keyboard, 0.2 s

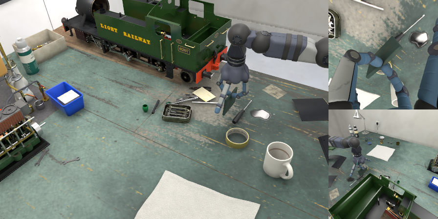R 208 719 859, 0 100 0, 80 0 -60, 2, tips 0 -13 133, 113 0 131, 0 5 133, -113 0 131. Base. Camera 849, -4 67 74, 100 6 0

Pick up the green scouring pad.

> x2 B -33 -38 0.0
